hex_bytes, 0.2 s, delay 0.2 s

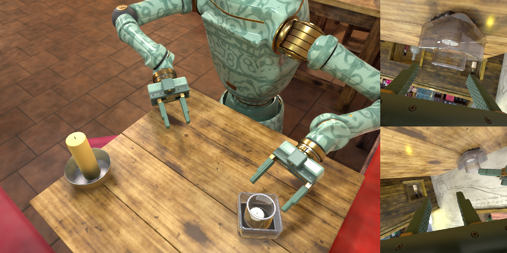R -48 540 538, 26 37 -89, 96 -5 26, 46. L 174 590 345, -73 39 -56, 60 -1 -80, 86. Camera 690, -2 72 69, 100 2 0

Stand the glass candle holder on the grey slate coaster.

80080080080080080095E7A17FA768800800800372
